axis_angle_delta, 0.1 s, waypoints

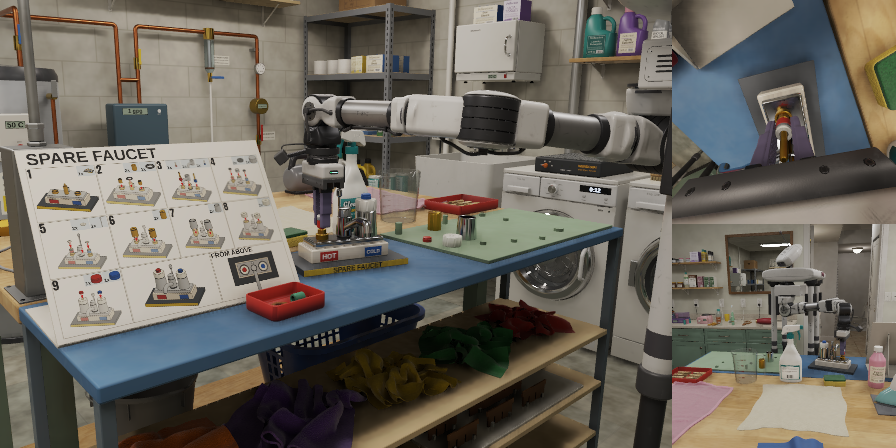R 686 440 957, -1 0 -100, 99 -15 -1, 20. Base. Camera -339 1082 1208, 82 -54 -21, -55 -84 1

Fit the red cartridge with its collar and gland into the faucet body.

position: 0.0 0.0 -0.3; rotation: -0.47 -0.69 -0.56 0.2; gripper: 3.2
base: 0.0 0.0 0.0
